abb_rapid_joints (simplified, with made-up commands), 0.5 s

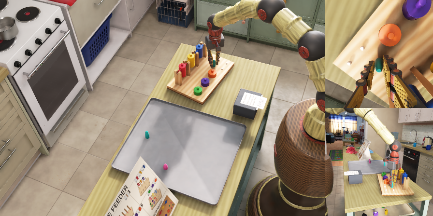R joints 51 40 28 66 0 45 26, 474 -543 56, 0 -1 -100, 97 23 0, 20. Torso joints 248. Base. Camera 557 1012 1580, 9 -63 -77, -100 -6 -7
MoveAbsJ [50.8,39.9,28.5,65.6,-0.1,45.4,26.2], v10, fine, tool0;
g_MoveTo 19.6;
Set_torso [248.5];
Set_base [0.0,0.0,0.0];

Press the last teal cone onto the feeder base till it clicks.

MoveAbsJ [50.7,40.1,28.3,65.3,-0.1,45.8,26.2], v10, fine, tool0;
g_MoveTo 38.3;
Set_base [-0.1,-0.2,0.0];
